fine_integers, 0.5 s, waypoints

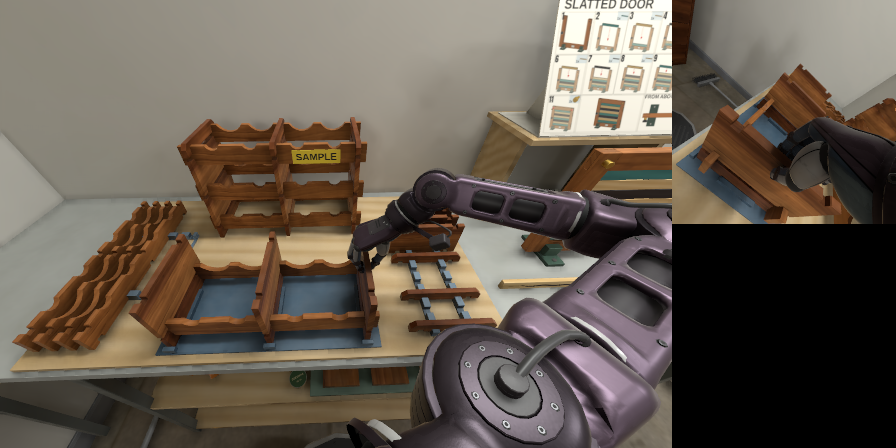R 302 -311 954, 0 2 -100, 63 78 2, 6, tips 12 30 104, 20 49 105, 4 49 105, -9 36 47, -17 32 48. Base. Head -42 42. Camera 112 -59 1349, 56 -49 -67, -66 -75 0
30183,-31116,95421,-10432,-29599,-289,641,1224,3011,10437,2021,4916,10537,369,4907,10508,-880,3605,4689,-1720,3218,4763,0,0,0,-7269,7340

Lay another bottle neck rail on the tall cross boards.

30202,-31147,95387,-10431,-29598,-287,2240,930,2236,10440,1919,5550,10531,393,5649,10492,-896,3613,4655,-1586,2958,5047,-3,-13,1,-7264,7340
